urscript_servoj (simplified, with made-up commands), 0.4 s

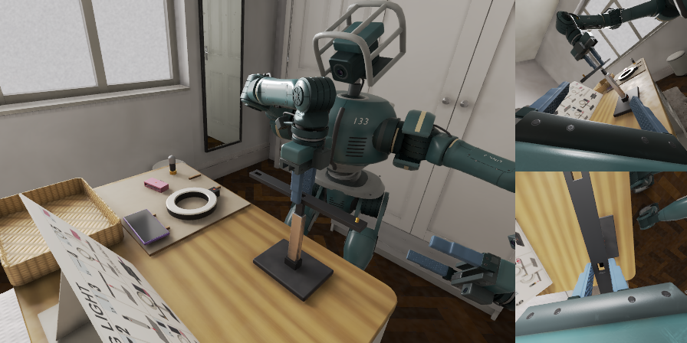R joints 115 -6 -97 48 -65 100 156, 511 53 1015, -1 0 -100, -98 20 1, 28. L joints 87 70 -105 75 15 82 -162, 483 300 965, 9 -98 16, -59 -18 -79, 110. Torso joints 260. Base. Camera 1015 248 1334, -76 -46 -45, -54 84 4
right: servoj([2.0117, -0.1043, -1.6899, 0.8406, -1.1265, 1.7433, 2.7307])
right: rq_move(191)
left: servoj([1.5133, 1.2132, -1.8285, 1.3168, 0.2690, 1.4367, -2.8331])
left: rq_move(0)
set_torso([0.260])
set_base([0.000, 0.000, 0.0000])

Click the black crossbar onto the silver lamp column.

right: servoj([1.9994, -0.0922, -1.6983, 0.8810, -1.1352, 1.7163, 2.7577])
right: rq_move(220)
set_base([0.000, 0.000, 0.0003])
